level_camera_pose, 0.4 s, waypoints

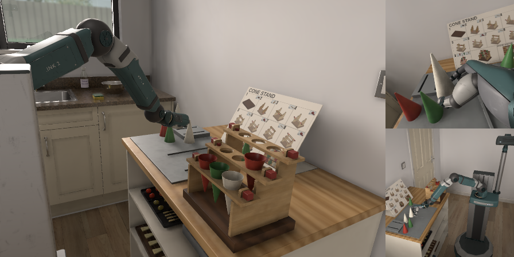R -53 365 1181, -15 57 81, 98 0 19, 29, tips 15 16 125, 15 76 125, 7 44 71. Base. Camera 473, 1 31 95, 100 -4 0
R487591545485557581598500519029t500500500i500500500m500500500 B500500500

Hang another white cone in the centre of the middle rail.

R486582545485557581598500519025t500503500i500498500
